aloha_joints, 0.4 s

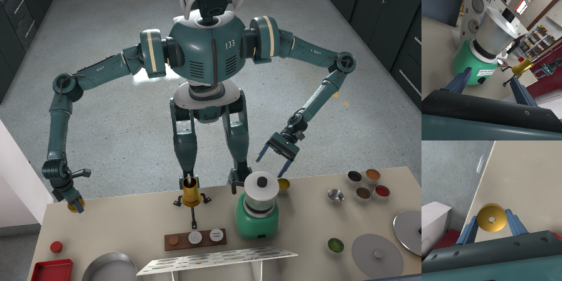R joints 46 78 -69 72 -90 66 -131, 383 -583 53, 0 1 -100, 83 55 1, 59. L joints 46 69 -87 120 -64 -11 -33, 437 142 153, 64 -71 -30, -60 -70 38, 86. Torso joints 418. Base. Camera 1149 -191 1107, -68 11 -73, 19 98 -2
[0.809, 1.199, -1.513, 2.093, -1.126, -0.194, -0.572, 0.78, 0.807, 1.366, -1.208, 1.256, -1.578, 1.159, -2.292, 0.54, 0.418, 0.000, 0.000, 0.000]

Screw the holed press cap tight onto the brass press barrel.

[1.007, 1.260, -1.776, 2.092, -0.662, -0.460, -1.128, 0.78, 0.807, 1.367, -1.207, 1.258, -1.578, 1.160, -2.291, 0.45, 0.418, 0.000, 0.000, 0.000]
